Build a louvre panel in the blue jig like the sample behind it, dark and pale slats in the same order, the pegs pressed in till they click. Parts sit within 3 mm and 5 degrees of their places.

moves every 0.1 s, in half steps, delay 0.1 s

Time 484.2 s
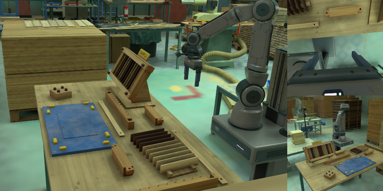C520 R568631661499600500466500594110e635531622

hold
R500496500
R500484500e500484500
R500468500e500466500
R500454500e500456500
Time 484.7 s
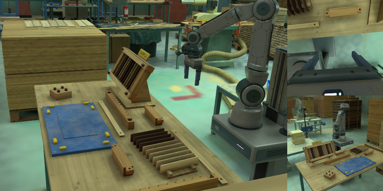C520 R568629661499600500466500594110e635531622

R500446500e506456499
R500450500e504458500
R500456500e502458499
R500460500e498458501
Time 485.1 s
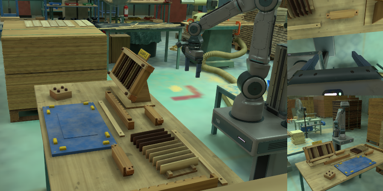C520 R568618661499600500465499594110e636521622

R500460500e498458501
R500458500e500458500
R500458500e500458500
R500464500e496458500
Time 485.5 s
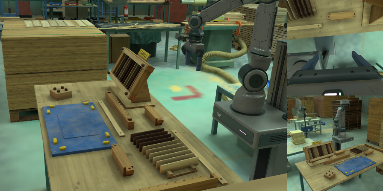C520 R568609661499600500465500594110e636512622

R500476500e491462500
hold
hold
hold
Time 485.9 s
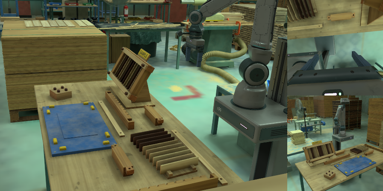C520 R568605661499600500466500594110e635505622

hold
hold
B501500500
B508500497
B520500493
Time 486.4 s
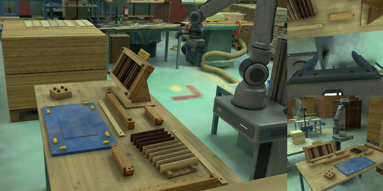C520 R568605661499600500466500594110e635506622

B533500487
B545499483
B554499479
B560499478
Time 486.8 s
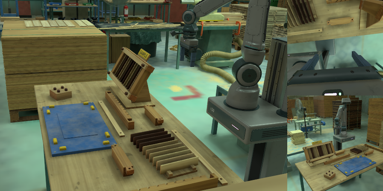C520 R558605660499600500468500595110e623505618

R498500501 B564499478
B567498476
B566498476
B562499479
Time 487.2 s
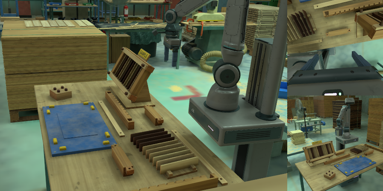C520 R535605657499600500475500597110e598505612

B555499483
B547499483
R502500499 B537499485
B525500492
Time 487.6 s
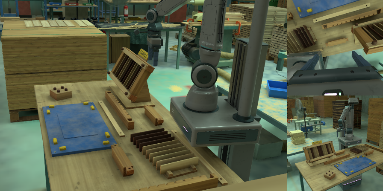C520 R514605656499600500481500598110e574505607

B512500497
hold
hold
hold
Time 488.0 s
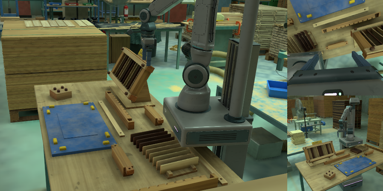C520 R508605656499600500482500598110e568505606

hold
hold
hold
R500480496500500500460
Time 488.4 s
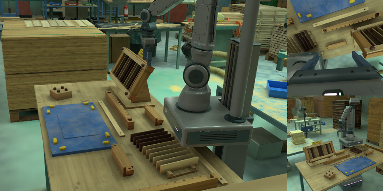C520 R509605656499600500482500598110e568505606

R498462487500500500460
R498460463500498500463
R496474437
R493492412500498500500
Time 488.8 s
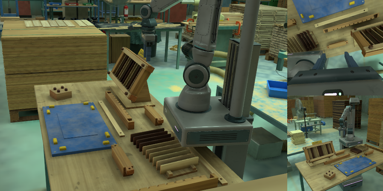C520 R508600653499600500482500598062e573506605

R492508397500496500500
R492514393
R491516391499496498500
R491516391
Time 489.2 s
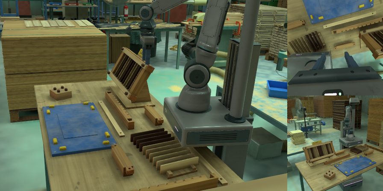C520 R507600633499600501480499598062e582507603

R491516391498496501500
R493516390498496501500
R496520391498496501500
R496524391
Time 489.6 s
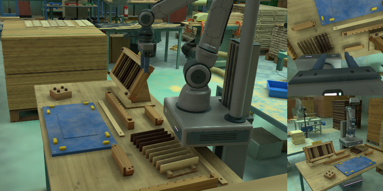C520 R505603610499600501477499597062e585508602

R499526392498496501500
R501530393497496499500
R504534394497496499500
R504536394
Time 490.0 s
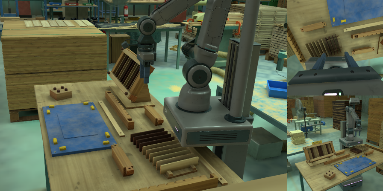C520 R506609587500600501475499597062e580507602

R507540395498496501500
R507542396
R511546399497496499500
R512548401
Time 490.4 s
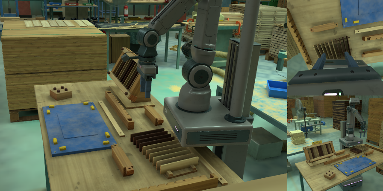C520 R507617565499600501472499596062e568505600

R514550400498496501500
R516554401
R517556403
R519556406499498498500
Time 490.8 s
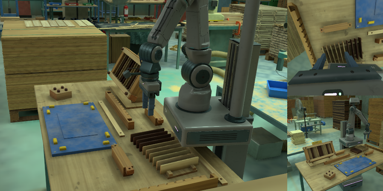C520 R510627545499600501470499595062e550507592

R519558406499496498500
R520560408498496501500
R523560409498496501500
R523558409
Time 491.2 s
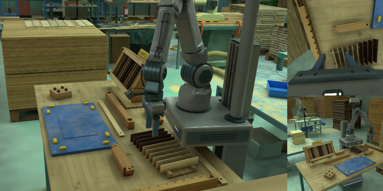C520 R514639525500600501468499595062e533514578

R521558410500498500500
R521558410498496501500
R521558414498496501500e479556419
R517562430
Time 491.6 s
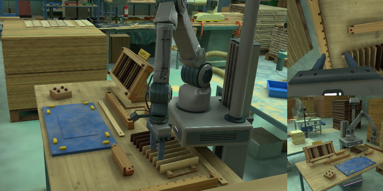C520 R519652506500600501466500594062e526524559

R510564448
R506558471500498500500
R503548488
R501528497
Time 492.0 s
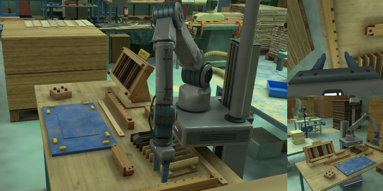C520 R522665494500600501465499594062e524535545

hold
hold
hold
hold
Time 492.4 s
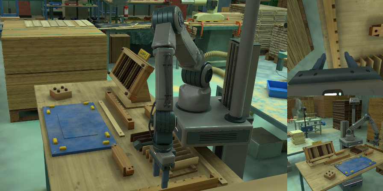C520 R522668493500600500464500593062e523538543

hold
R500516500498498501500
R501532502498496501500
R501542502498496501500
R499542503
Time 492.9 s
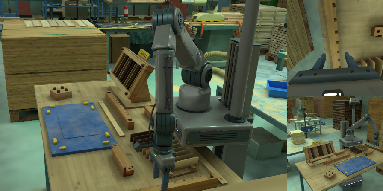C520 R522671493500600500463500593062e523539541

R501538502500498500500
R500532500
R499520498
hold
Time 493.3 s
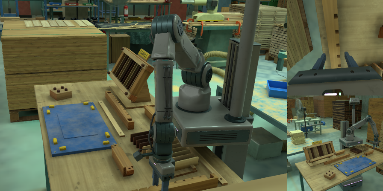C520 R522680493500600499462500592062e523545537

hold
hold
hold
R501500502500500500460
R501500502500500500460
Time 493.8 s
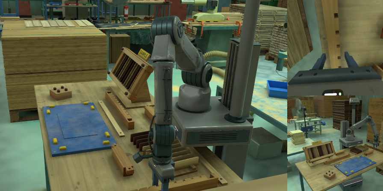C520 R522681493499600499462500592062e523545536

R500500500500500500460
R500498500500500500469
R500496500
R500478500
R496456502500502500500
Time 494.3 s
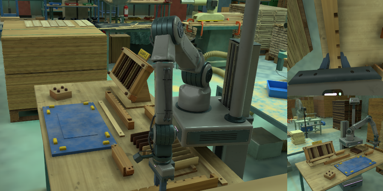C520 R522681493499600499462500592032e523545536

R486440513500510500500
R476436525500518500500
R463450538500528500500
R455470549500534500500
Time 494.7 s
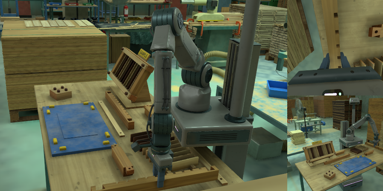C520 R520670496500600500468500595032e523538543

R450486553500538500500
R450490553500538500500
R452490552500538500500
R450490553500538500500e482488536
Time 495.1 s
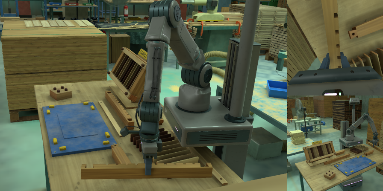C520 R510666506500600499494501600032e521532551

R450490553500536500500e480490536
R449490551500536500500e483490533
R450490553501538502500e486490531
R450490553501538502500e486492531
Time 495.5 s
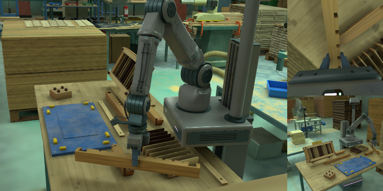C520 R499664517500600499522501598032e517530558

R448488554500536500500e487492533
R447488557500538500500
R445490560500538500500
R442490564500538500500
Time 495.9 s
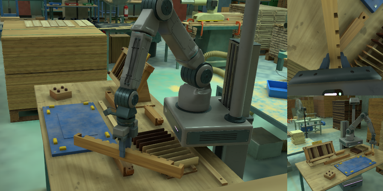C520 R488663529500600500548501587032e514528565

R435488567500538500500
R430486572500538500500
R426486576502536499500
R426486581503532501500
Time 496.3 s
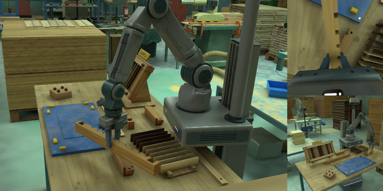C520 R475661543500600499571500570032e510528573

R424486581501530502500
R426486581500526500500
R423486580500522500500e470512552
R423486580500518500500e471514550
